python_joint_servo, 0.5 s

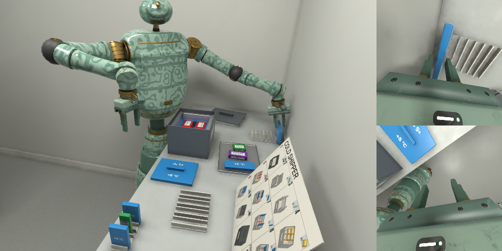R joints 117 66 -123 116 121 -91 53, 397 -331 1092, 0 0 -100, 36 -93 0, 56. L joints 56 40 -45 53 74 -92 -19, 579 470 952, 19 15 -97, -75 -62 -24, 30. Torso joints 441. Base. Camera 1199 -641 1498, -72 54 -44, 59 81 2
right.servo_j([2.041, 1.144, -2.145, 2.023, 2.108, -1.582, 0.918])
right.gripper.move(0.056)
left.servo_j([0.969, 0.698, -0.780, 0.926, 1.300, -1.599, -0.340])
left.gripper.move(0.030)
torso.move(0.441)
base.move(0.000, 0.000, 0.000)

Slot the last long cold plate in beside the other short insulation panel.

left.servo_j([0.973, 0.693, -0.781, 0.920, 1.298, -1.603, -0.333])
left.gripper.move(0.015)
